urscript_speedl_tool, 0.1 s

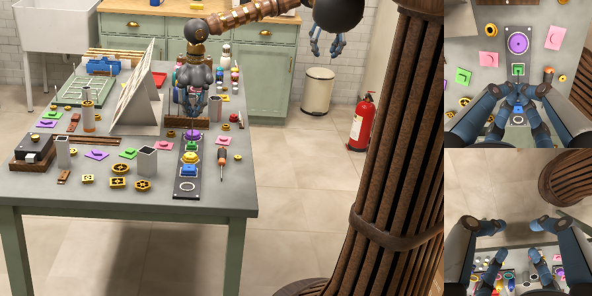R 449 565 1903, 0 100 0, -78 0 -62, 69, tips 0 -45 179, 44 0 179, 0 44 179, -44 0 179. L -56 709 1562, 0 100 0, 71 0 71, 2, tips 0 10 179, 10 0 180, 0 -11 180, -12 0 180. Base. Camera 872, 3 48 88, 100 -6 0

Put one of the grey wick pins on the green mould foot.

speedl(in_tool([0.000, 0.000, 0.000, 0.00, 0.00, 0.00]), a=5) # right
rq_move(165) # right
set_thumb([0.000, 0.000, 0.000]) # right
set_index([0.000, 0.000, 0.000]) # right
set_middle([0.000, 0.000, 0.000]) # right
set_ring([0.000, 0.000, 0.000]) # right
speedl(in_tool([0.007, -0.025, -0.133, 0.00, 0.00, 0.00]), a=5) # left
rq_move(248) # left
set_thumb([0.000, 0.012, 0.000]) # left
set_index([0.000, 0.000, 0.000]) # left
set_middle([0.000, 0.000, 0.000]) # left
set_ring([0.000, 0.000, 0.000]) # left
set_base([0.000, 0.000, 0.00])
